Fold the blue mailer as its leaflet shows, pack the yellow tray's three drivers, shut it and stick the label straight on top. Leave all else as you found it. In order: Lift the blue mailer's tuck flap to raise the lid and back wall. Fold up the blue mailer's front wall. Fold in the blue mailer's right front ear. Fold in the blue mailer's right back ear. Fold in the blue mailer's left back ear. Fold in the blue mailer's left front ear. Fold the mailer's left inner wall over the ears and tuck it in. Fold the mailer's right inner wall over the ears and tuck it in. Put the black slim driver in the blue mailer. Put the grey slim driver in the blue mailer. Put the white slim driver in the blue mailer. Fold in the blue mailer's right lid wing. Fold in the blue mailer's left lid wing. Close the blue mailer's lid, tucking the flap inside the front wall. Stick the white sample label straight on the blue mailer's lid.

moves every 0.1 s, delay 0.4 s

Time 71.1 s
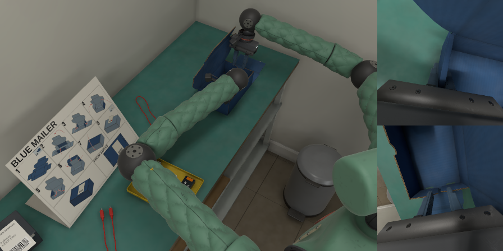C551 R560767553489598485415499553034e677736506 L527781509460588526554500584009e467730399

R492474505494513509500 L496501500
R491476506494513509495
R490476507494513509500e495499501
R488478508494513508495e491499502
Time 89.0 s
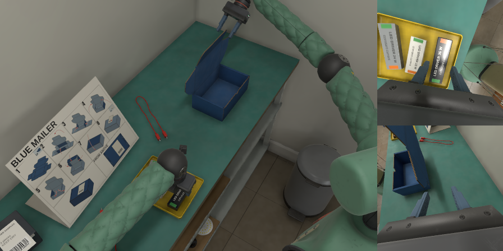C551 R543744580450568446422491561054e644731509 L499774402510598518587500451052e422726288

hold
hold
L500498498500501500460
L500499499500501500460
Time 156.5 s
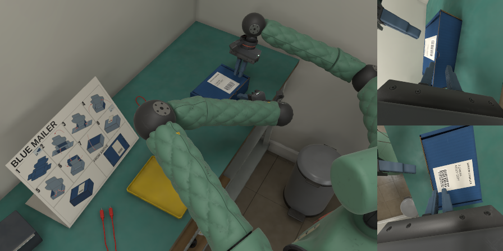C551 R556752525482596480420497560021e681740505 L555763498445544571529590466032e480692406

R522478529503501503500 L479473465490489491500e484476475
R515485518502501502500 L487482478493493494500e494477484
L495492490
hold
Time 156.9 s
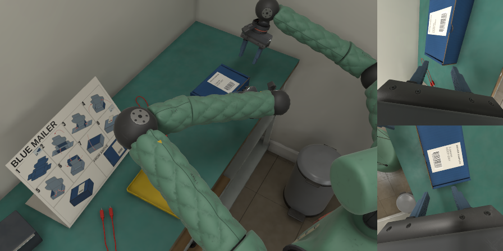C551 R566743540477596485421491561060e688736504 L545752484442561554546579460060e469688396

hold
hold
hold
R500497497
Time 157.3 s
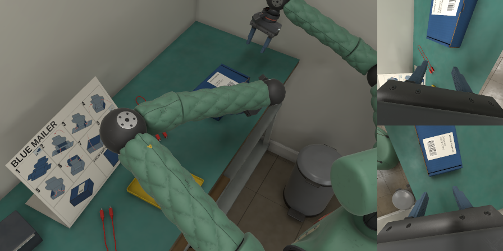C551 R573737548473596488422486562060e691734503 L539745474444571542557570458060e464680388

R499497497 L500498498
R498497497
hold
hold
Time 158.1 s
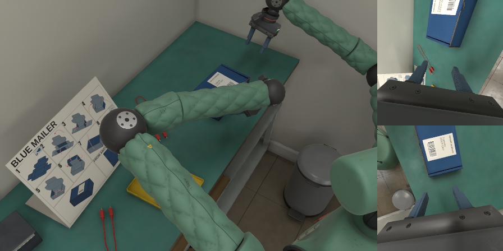C551 R572737547473596488422486561060e691734503 L539745474443571542557570458060e464680388

hold
hold
hold
hold
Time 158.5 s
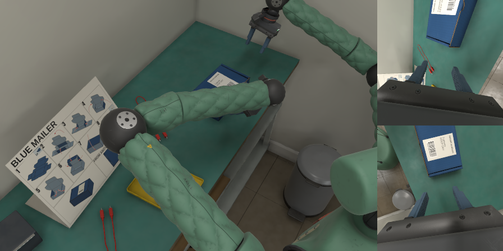C551 R572737547473596488422486561060e691734503 L539745474443571542557570458060e464680388

hold
hold
hold
hold
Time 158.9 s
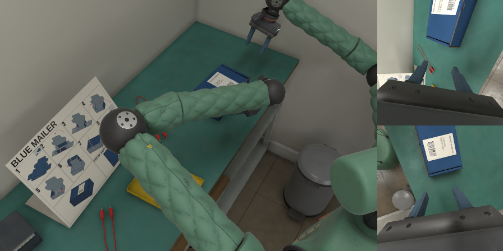C551 R572737547473596488422486561060e691734503 L539745474443571542557570458060e464680388

done
